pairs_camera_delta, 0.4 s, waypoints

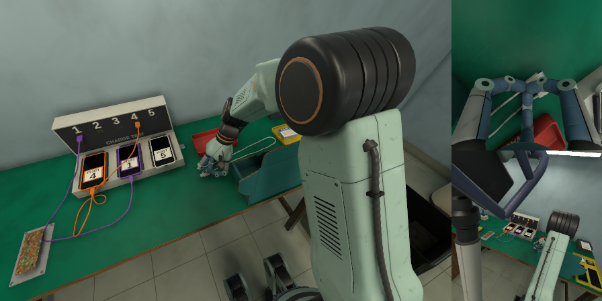R -60 80 674, -36 76 54, -83 -53 19, 2, tips 0 -10 131, 6 3 129, -9 6 131. Base. Camera 558, 0 -67 -74

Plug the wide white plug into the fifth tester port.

position x=+0 y=-5 z=-6 rotation rx=-0.4 ry=+0.0 rz=-0.1 grip=-2 thumb thumb_x=+0 thumb_y=+2 thumb_z=-1 index index_x=-1 index_y=+0 index_z=+0 middle middle_x=+2 middle_y=-2 middle_z=-1 | base forward=+0 left=+0 turn_left=+0.0
